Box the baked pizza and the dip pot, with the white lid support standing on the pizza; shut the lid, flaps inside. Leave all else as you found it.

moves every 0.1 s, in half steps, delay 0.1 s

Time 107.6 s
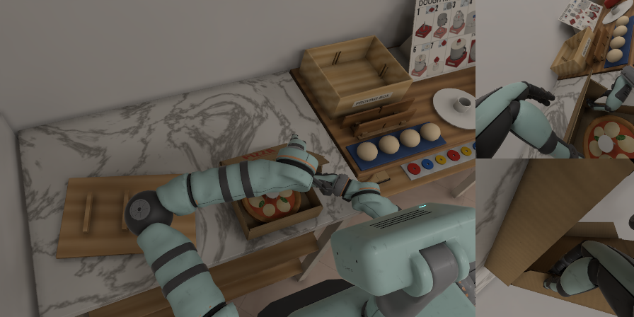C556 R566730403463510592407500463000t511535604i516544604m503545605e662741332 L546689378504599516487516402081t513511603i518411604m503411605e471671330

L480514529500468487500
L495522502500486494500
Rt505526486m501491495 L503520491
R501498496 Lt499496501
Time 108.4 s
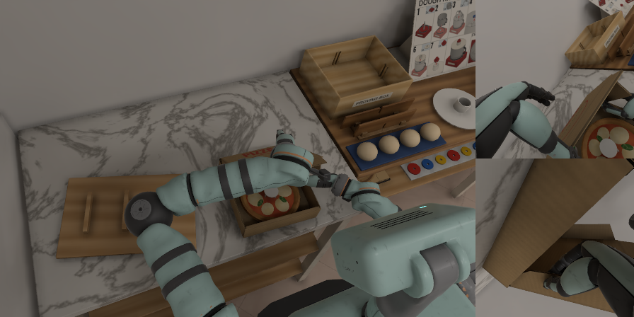C556 R566730403463510592407500463000t511535604i516544604m503545605e662741333 L544693380508598516502516401081t512515602i518411604m503411605e471672330

Rt502513495i501493497m501496498 L500502500502500501500t501490503
Rt500499500i500501500m500501500 Lt501490503
hold
Rt500499500i499501500m500501500 Lt501491502
Rt500499500i499502500m500502500
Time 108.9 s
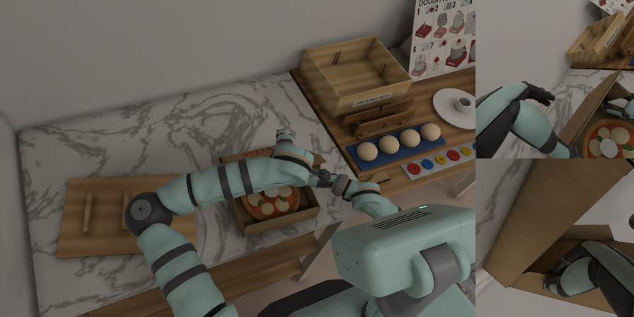C556 R566730403463510592407500463001t511532604i516546605m503546605e662741332 L544693380508598516503516401081t513508604i518411604m503411605e471673330

Rt500497500i500503500m500503500 Lt500501500
Rt501490499i501510500m500509499 Lt500506499
Rt501489500i501510501m500510500 Lt500506499
Rt501492500i502507500 L499498496
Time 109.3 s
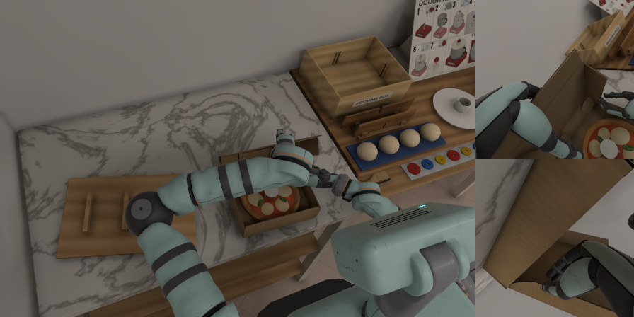C556 R566730403463510592407500463008t511529604i516550605m503550605e662741332 L544693381508598516503516401081t513507604i518411604m503411605e471673330

hold
Ri501501500m501501500
Rt501499500
R504498482
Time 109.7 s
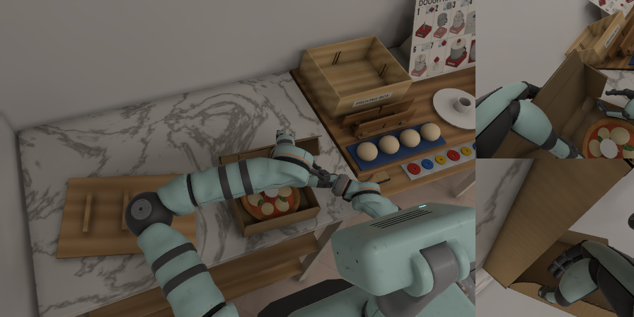C556 R566730403463510592407500463024t512521604i517557605m504557605e662741332 L544693380508598516502516401081t513510603i518411604m503411605e471673330

R512498460
R517498444
R519498439
R523498438e518504441
